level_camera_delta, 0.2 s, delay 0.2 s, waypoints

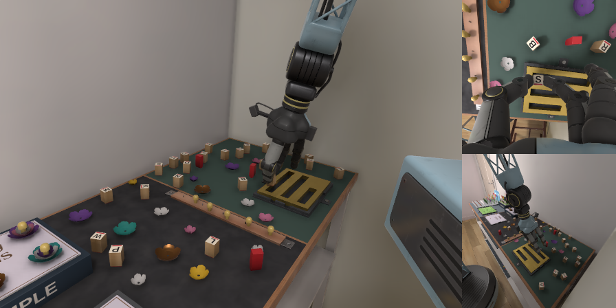R 127 326 705, -16 98 12, 48 -3 88, 13, tips 0 -21 175, 30 94 176, 0 16 177, -30 100 175. Base. Camera 394, 2 37 93, 100 -6 0

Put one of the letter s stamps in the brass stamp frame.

R502502500505499512487t500522491i500500500m500471485r500500500 B500500500
